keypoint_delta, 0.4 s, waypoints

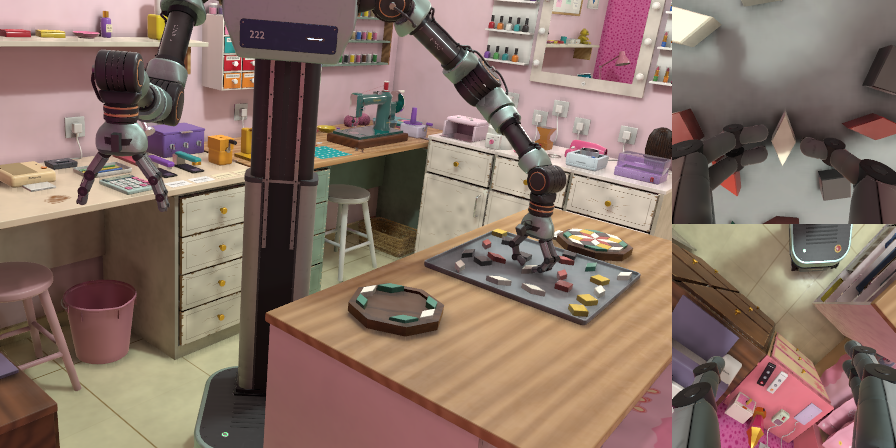R -365 387 1149, 0 100 0, 100 0 5, 126, tips 0 -75 146, 12 74 147, -12 74 147. L 547 614 1525, 0 100 0, -59 0 81, 31, tips 0 24 130, 12 -23 131, -12 -23 130. Base. Camera 629, 3 33 94, 100 -8 0

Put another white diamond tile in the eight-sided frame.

R499500500 L499499500497501501503501495t500500500i500500500m500500501 B500500500
